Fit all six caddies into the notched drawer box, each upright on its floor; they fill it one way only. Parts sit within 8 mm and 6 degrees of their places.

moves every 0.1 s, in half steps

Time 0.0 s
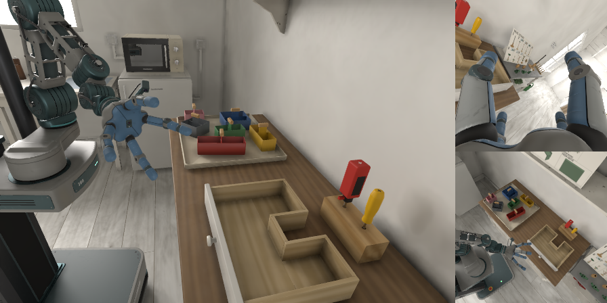C529 R460562373573514433432497426160t500407658i593500658m500593658r407500658e370503445

hold
R500494500
R500480500e498482500
R500464500e500464500
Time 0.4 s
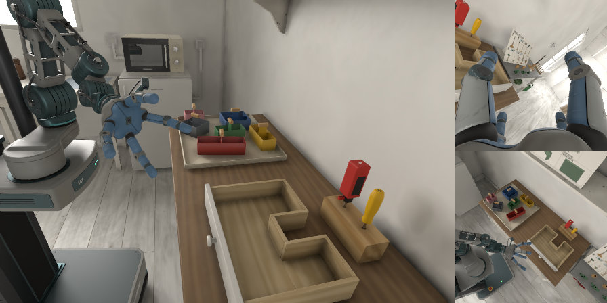C529 R460559373573514433432497426160t500407658i593500658m500593658r407500658e370502445

R500458498e504454500
R500464500e504460500
R500478500e504474498
R500492500
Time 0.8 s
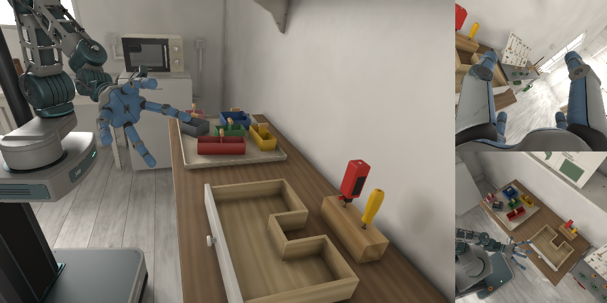C529 R460553373573514433432497426160t500407658i593500658m500593658r407500658e370494445

hold
hold
hold
hold
B501500501
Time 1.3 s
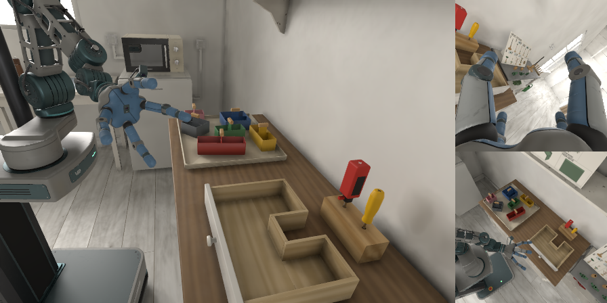C529 R460553372573514433432497426160t500407658i593500658m500593658r407500658e370494445

B508500506
B522500517
B537501528
R506502501 B548502537
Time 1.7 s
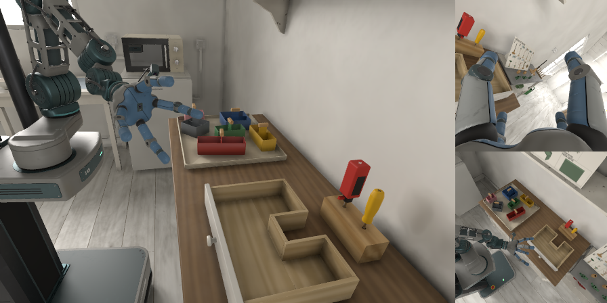C529 R470552378576514436436497423160t500407658i593500658m500593658r407500658e377494446

B554502541
R500500502 B555502541
B551502538
B543501532
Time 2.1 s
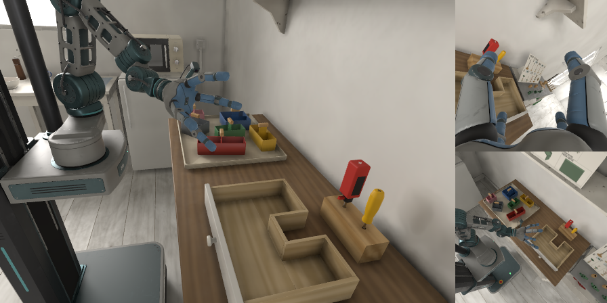C529 R497553397583514446446497416160t500407658i593500658m500593658r407500658e396494452

B530501521
B514500510
R496498498
hold
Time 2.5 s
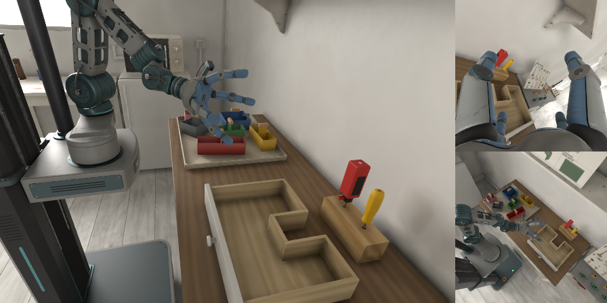C529 R505552403585514449449497414160t500407658i593500658m500593658r407500658e402494455

hold
hold
hold
hold
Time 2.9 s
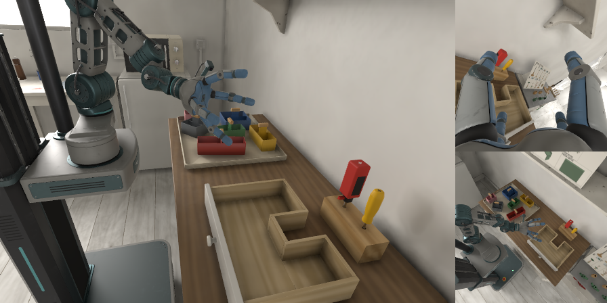C529 R505553403585514449449497414160t500407658i593500658m500593658r407500658e402494455

R502500502
R505502506
R509504513502498502500
R516506521502496502500
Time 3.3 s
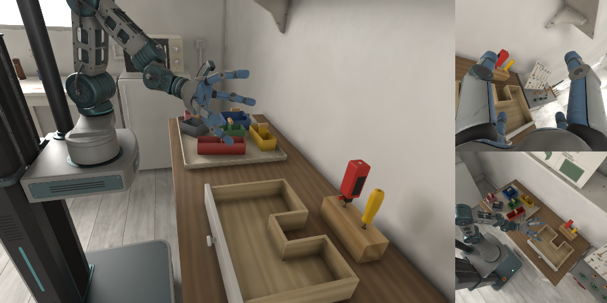C529 R506553405585515450450497413160t500407658i593500658m500593658r407500658e403494455

R521506530502494504500
R527510540502492504500
R532512549504492504500
R535514557503492506500
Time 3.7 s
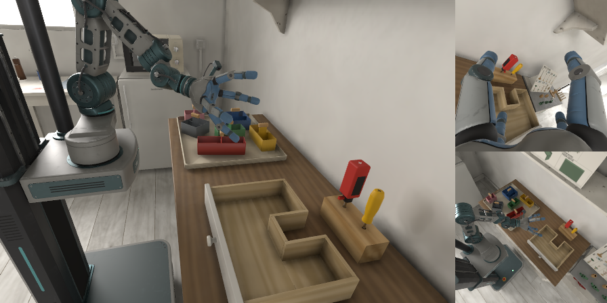C529 R512555414587518455455497411160t500407658i593500658m500593658r407500658e405494457

R538514566503490508500
R538514574503488508500
R539518582505488508500
R540518590505488508500e526502522
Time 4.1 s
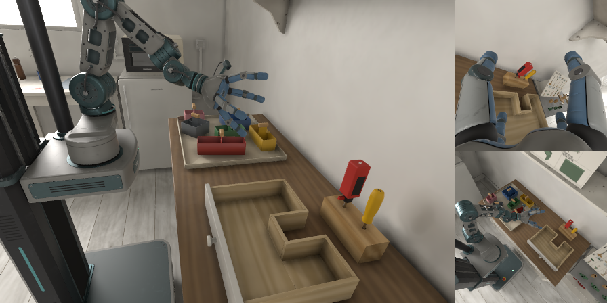C529 R520559431589525463462497408160t500407658i593500658m500593658r407500658e410495460

R538518596503486510500e526500524
R535518601503486510500e528498525
R531518609503486510500e528504529
R526518615503486510500e526504528
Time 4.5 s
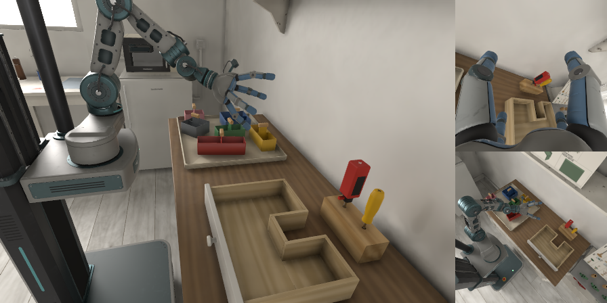C529 R527563453590533472471496404160t500407658i593500658m500593658r407500658e416496466

R520518618503484510500e523504530
R514518618503486510500e521504530
R508516621503486510500e521504532
R499516624501486510500e517506534
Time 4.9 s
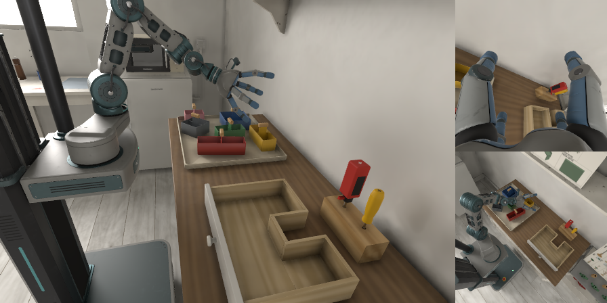C529 R529567479590540481481496402160t500407658i593500658m500593658r407500658e420497472

R491514622501486508500e515506535
R482514619501488508500e511506535
R474512616501488508500e509506533
R466512611501488508500e505506531
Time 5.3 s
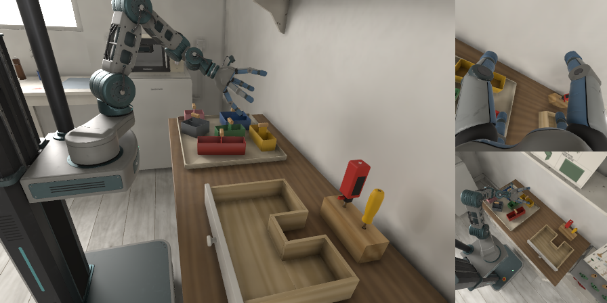C529 R525570504588545489490496401160t500407658i593500658m500593658r407500658e423498480

R461510607501488508500e501506530
R453510600501490506500e499506530
R448510592501490506500e496506528
R442508585501490506500e492506523
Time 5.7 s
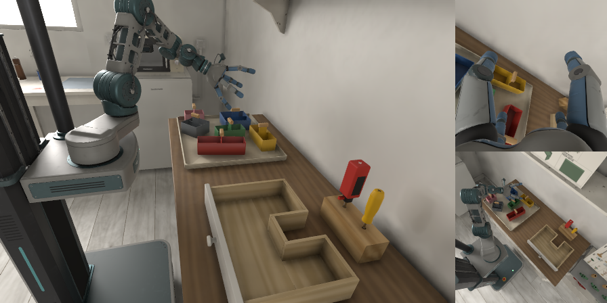C529 R514572524587550496497496400160t500407658i593500658m500593658r407500658e423500487

R437506577501492506500e490506521
R436506569501492506500e488506517
R436508561502492504500e487506515
R435506553502494504500e485506513
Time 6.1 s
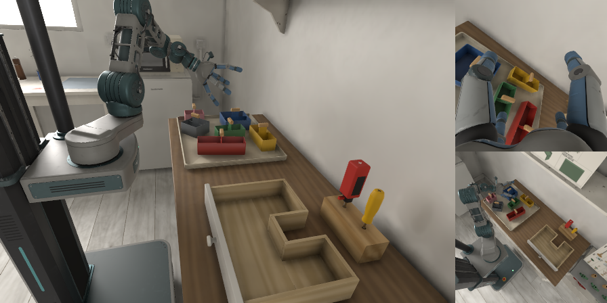C529 R500573538585553501503497400160t500407658i593500658m500593658r407500658e420501490

R434506544502494504500e485506511
R437504537502494504500e485506507
R441504529502496504500e486506505
R446504525502496504500e486506505
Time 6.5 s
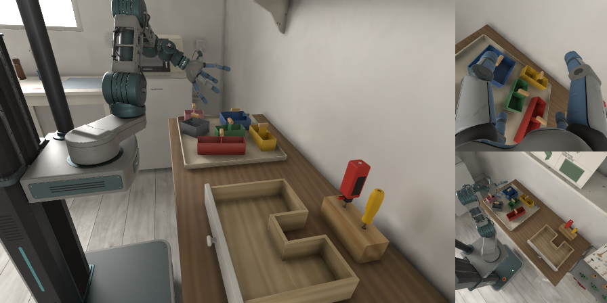C529 R487574546583555505506499400160t500407658i593500658m500593658r407500658e417502492

R450504522e486504503
R455502514500496502500e488504501
R461502511e488504499
R467502507502498502500e490504499
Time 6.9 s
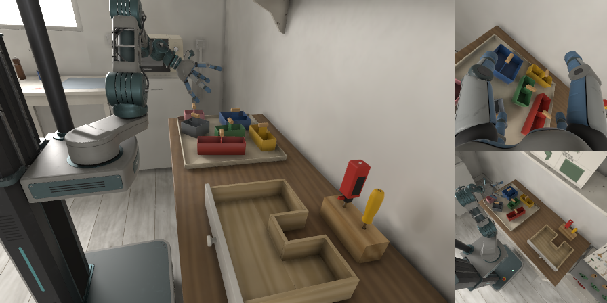C529 R478575549582556507509499400160t500407658i593500658m500593658r407500658e414503492

R475502506e492502499
R482500504e496502500
R490500503e498500500
R496502502
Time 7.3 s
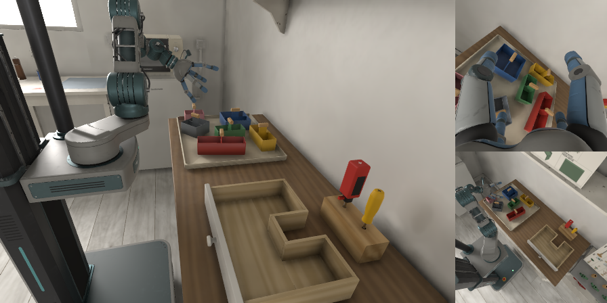C529 R474575549582557507509500400160t500407658i593500658m500593658r407500658e413504492

hold
hold
hold
hold
R493502513500498502500t500503500i497500500m500497500r503500500
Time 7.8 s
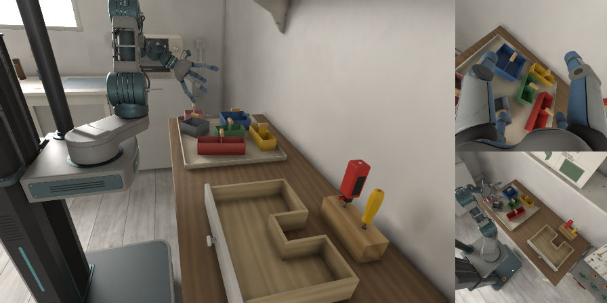C529 R474575550582557507509500400160t500407658i593500658m500593658r407500658e413504493

R485506531t500512500i488500500m500488500r512500500
R474512550500496502500
R466518567500494504500t500511500i489500500m500489500r511500500
R461522577499492506500t500511499i490500499m500490499r510500499
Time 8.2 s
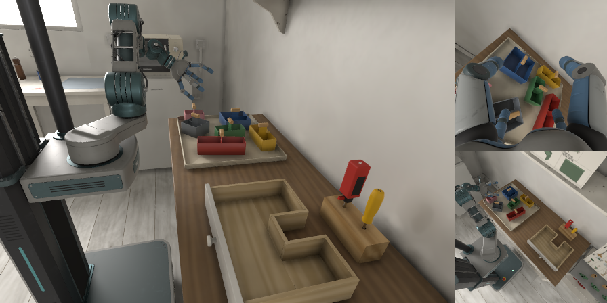C529 R468578561580559509512499401141t500420658i580500658m500580658r420500658e409508499

R459528583499492506500t500511500i489500500m500489500r511500500
R459536583499490506500t500511500i489500500m500489500r511500500
R461540577499488508500t500512500i489500500m500489500r511500500
R471540558501488506500t500512500i489500500m500489500r511500500
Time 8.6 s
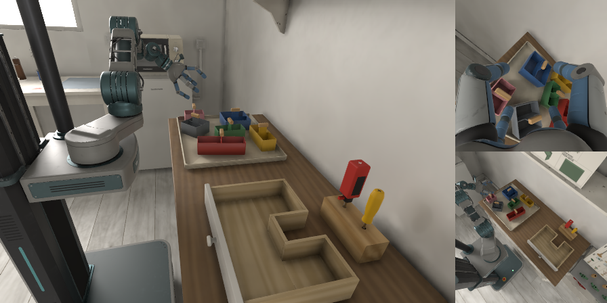C529 R460586578576563514519499402113t500435658i567500658m500567658r433500658e404518510

R481540538501490506500t500512500i489500500m500489500r511500500
R490534521t500512500i489500500m500489500r511500500
R497524510t500512500i489500500m500489500r511500500
R498512502t500512500i488500500m500488500r512500500
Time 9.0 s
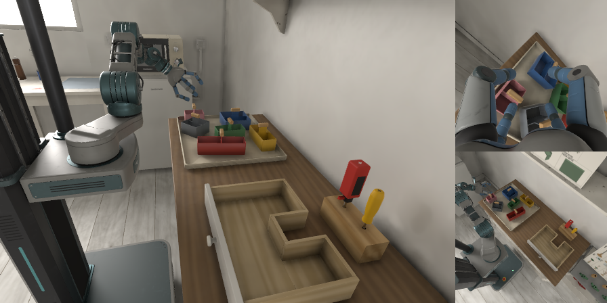C529 R458592582574565517522500402085t500450658i555500658m500555658r445500658e403522513

Rt500512500i488500500m500488500r512500500
Rt500505500i488500500m500488500r512500500
Rt500506500i489500500m500489500r511500500
R500502500t500508498i488500497m500488497r512500497
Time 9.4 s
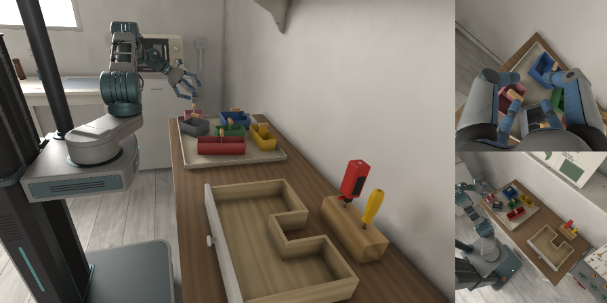C529 R458593582574565517522500402062t500460658i541500658m500541658r459500658e403522513

Rt500503500i496500500m500496500r504500500
Rt500508497i487500496m500487496r513500496
R500508498t500498501i502500501m500502501r498500501
R496526496
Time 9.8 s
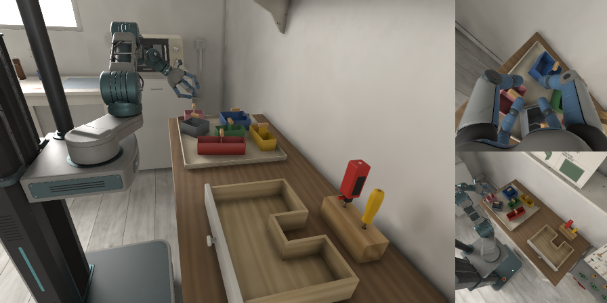C529 R457594582574565517522500402050t500465656i534500656m500534656r466500656e403523513

R494544495i506500502m500506502r494500502
R496556496
R498560496500498500500t500499500
R498560498
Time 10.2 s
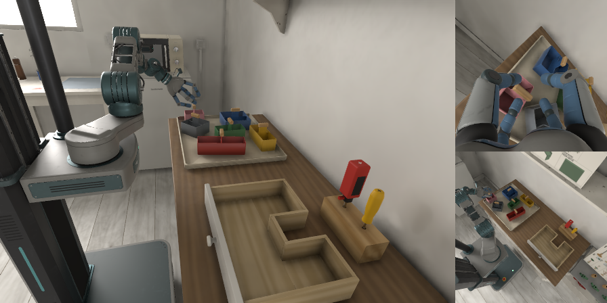C529 R457606581574565517523500403057t500462658i538500658m500538658r462500658e403527515

R498550500
R498538500500500500500
R500522500
hold
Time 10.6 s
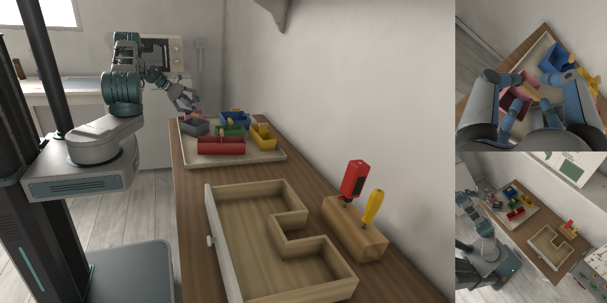C529 R457613581575564517523500403058t500461658i538500658m500538658r462500658e402531518

R500502500
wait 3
Rr498500500
Rt500506500i494500500m500494500r505500500
Rt500512500i488500500m500488500r512500500
Rt500512500i487500500m500488500
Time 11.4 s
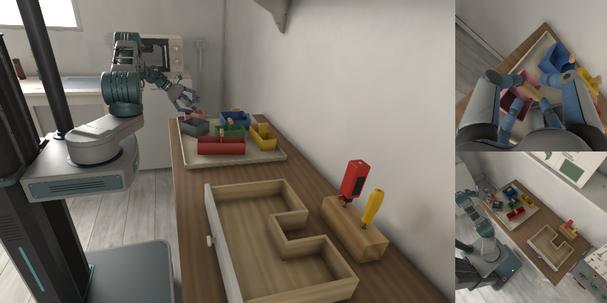C529 R456613581574565517523500403048t500467658i534500658m500534658r466500658e402531518

Rt500503500i487500500m500491500r512500500
Rt500498499i487500500m500500499r512500500
Rt500501499i491500500m500496498
Rt500517494i486500492m500478491r514500492
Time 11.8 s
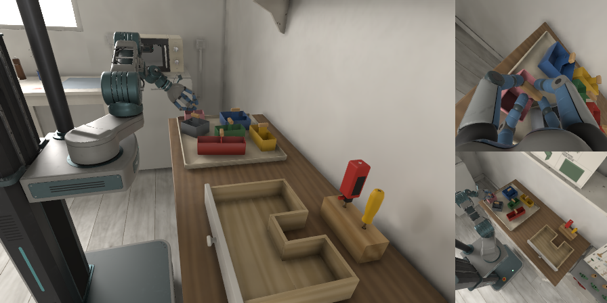C529 R457613581574565517523500403048t500466658i521500659m500533659r480500658e402531518

Rt500526489i475500483m500465483r523500484
Rt500527488i473500480m500463481r525500482
Ri474500482r523500484
Ri473500482m500463480
Rt500526488m500462479r524500484
hold
Rt500527487i472500481m500460478r525500484
R500490498t500528486i470500480m500459477r526500483
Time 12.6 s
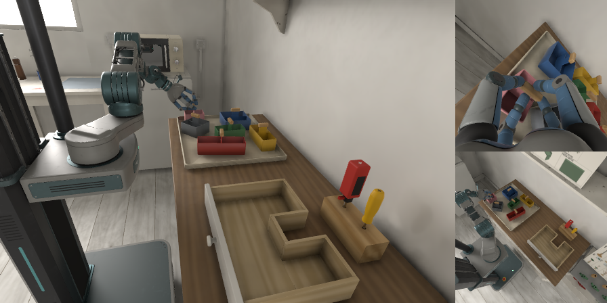C529 R457613581574565517523500403043t500469657i519500656m500531658r483500655e402532518

R500472498t500529486i470500479m500458476r526500482
R500446500i469500479m500458475r527500482
R500420500t500530485i469500478m500457474r528500481
R503404492t500532483i465500474m500453470r531500477
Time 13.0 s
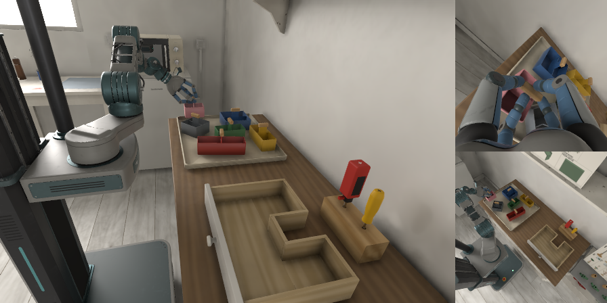C529 R456600581574565517523500403043t500469657i519500656m500531658r483500655e402526515

R510398481t500533482i464500473m500452469r532500476
R520412458r532500477
R534436431
R544458409
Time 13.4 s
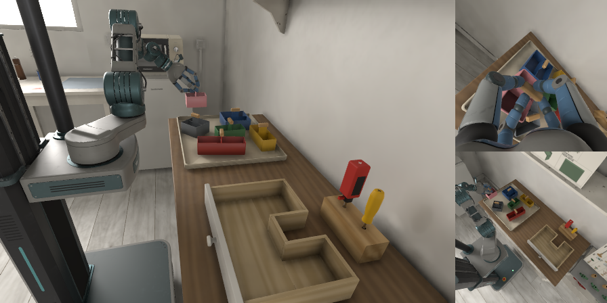C529 R462584570574565518523500403042t500470657i519500656m500531658r483500655e407513504

R547472402
R545482400
R545490400
R547494398
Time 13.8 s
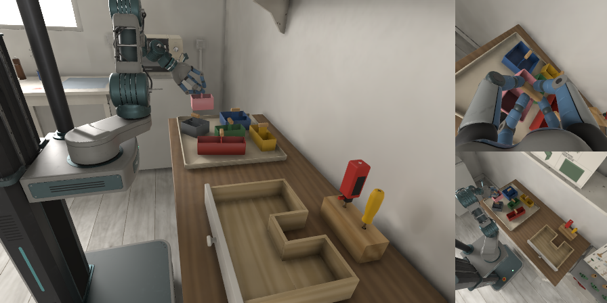C529 R471581549574564518523500403042t500470657i519500656m500531658r483500655e415501487

R549496398
R547498398
R547500398r531499478
R547500400
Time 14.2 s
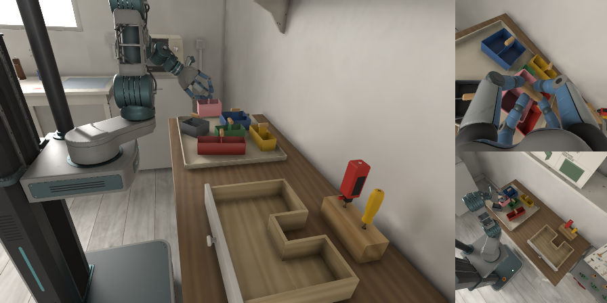C529 R482581528574564518523500403042t500470657i519500656m500531658r483500655e423495470

R547500400
R545498402
R542498409e544496413
R540500413498500500500e556500414
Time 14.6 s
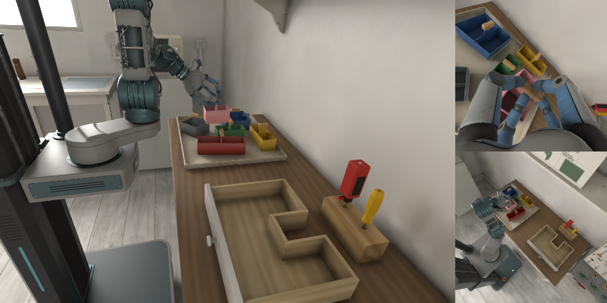C529 R491580509575564518523500403042t500470657i519500656m500531658r483500655e431493452

R544500405i465499474m499452468e556500409
R545498402e545500402
R545498400
R547500400
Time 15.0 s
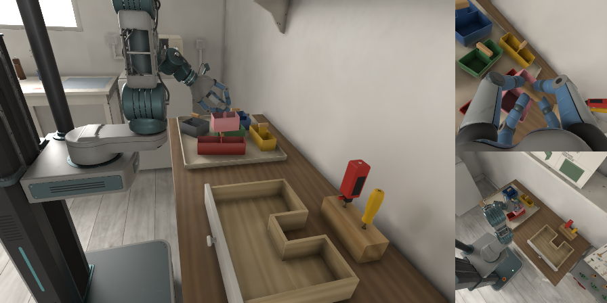C529 R501580488575564518523500403042t500470657i519500656m500531658r483500655e441493432

R547500400i465499474m499452468r530499479
R547500398
R547500398
R547498398
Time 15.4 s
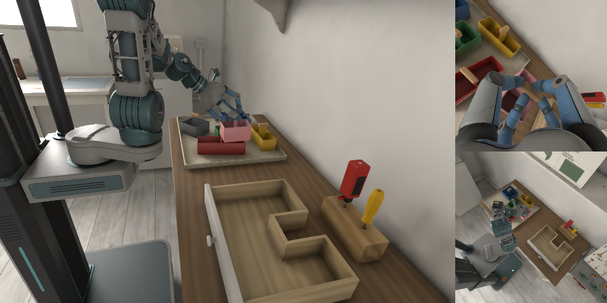C529 R511581467575564517523499403042t500470657i519500656m500531658r483500655e442493413

R545498398
R545498398
R547500398
R547498398500498500500i465499474m499452467r530499480
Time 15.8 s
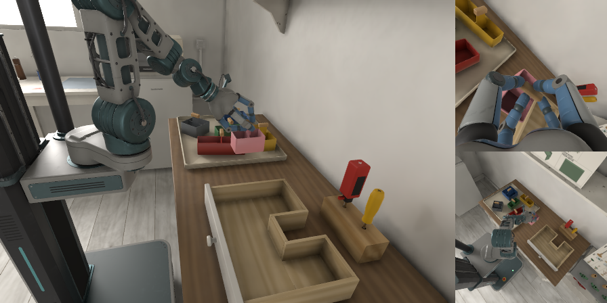C529 R521581446574564518523499403042t500470657i519500656m500531658r483500655e436493398

R545500400
R545500400e479504464
R547502400e491506467
R543506395e499508470
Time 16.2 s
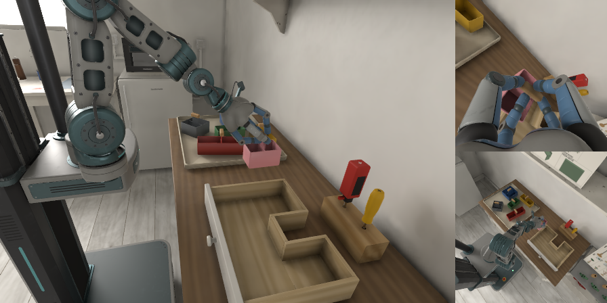C529 R531581424574564518524499403042t500470657i519500656m500531658r483500655e432493390

R545508400
R547516404
R545524403i465499474m499452467r529499480
R540532409i465499474m499452467r529499480
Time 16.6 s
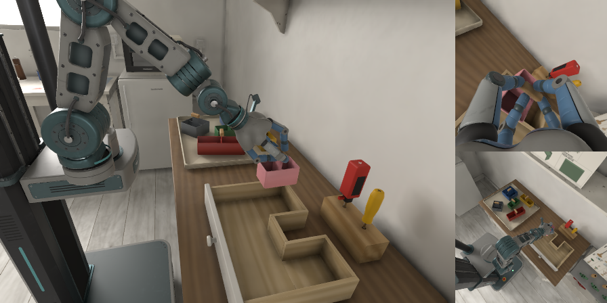C529 R540585404574564518524499403042t500470657i519500656m500531658r483500655e437495384

R530538430i465499474m499452467r529499480
R520540454i465499474m499452467r529499480
R510534479i465499474m499451467r529499481
R505524492i465499474m499451467r529499481
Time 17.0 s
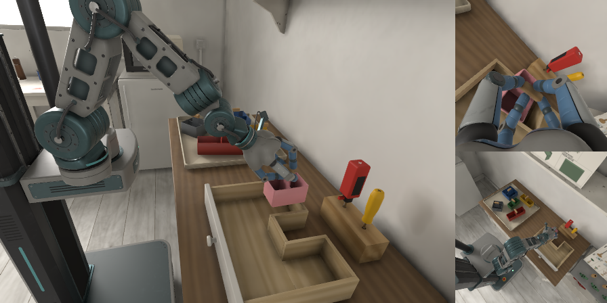C529 R544593396574564518524500403042t500470657i519500656m500531658r483500655e445499380

R500512498i465499474m499451467r529499481
R500504500i465499474m499451466r529499480
Ri465499474m499451466r529499481
Ri465499474m499451466r529499481
Ri465499474m498451466r529499481
Ri465499474m498451466r529499481
Ri465499474m498451466r529499481
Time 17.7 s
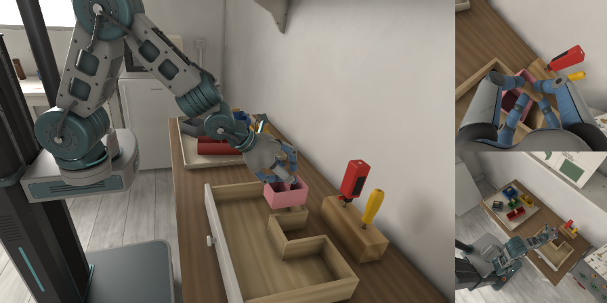C529 R544594395574564518524500403042t500470657i519500656m500531658r483500655e447500380

R498504500i465499474m498451466r529499481
R498510500500502502500i465499474m498451466r528499481
R498516500500502504500i465499474m498451466r528499481
R498518502i465499474m498451466r528499481
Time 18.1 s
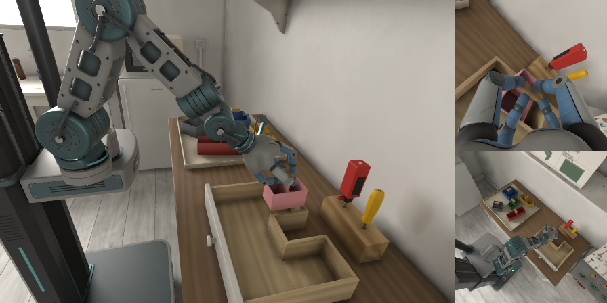C529 R544596395574565517523500403042t500470657i519500656m500531658r483500655e448500381

R500522502i465499475m498451466r528499482
R500530502i465499475m498451466r528499482
R500540500500500502500i465499475m498451466r528499482
R504546498i466499475m498451466r525499484
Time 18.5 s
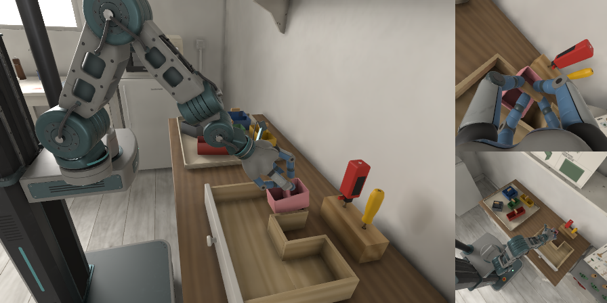C529 R544600395574565517523499403042t500470657i518500655m500531658r485500654e451502381

R510552497i465500474m500453470r531500476
R516548499
R510538499i471500478
R508530499i472500480r532500475
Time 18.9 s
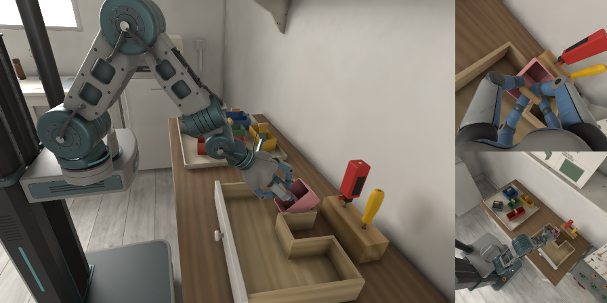C529 R545608395574566516523499403042t500470657i513500651m500531658r484500654e457506381

R510526499i474500482
R508522501
R506518501i476500484r533500473
hold
